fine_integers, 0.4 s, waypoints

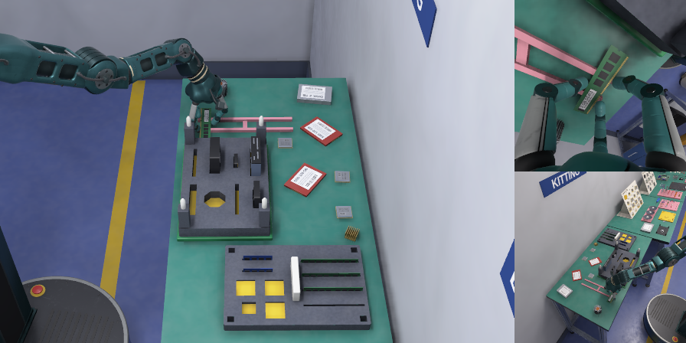R 442 434 25, -6 -1 -100, -98 -17 6, 44, tips 0 -31 153, 26 15 152, -26 15 152. Base. Camera 795 -1043 1351, -9 70 -71, 99 14 1
44247,43427,2458,23657,-20007,-565,4387,0,-3064,15289,2600,1501,15247,-2601,1502,15226,0,0,0

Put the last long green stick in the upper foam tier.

44241,43446,2266,23648,-20004,-569,2160,0,-2328,15231,2057,1176,15227,-2055,1217,15239,5,0,5
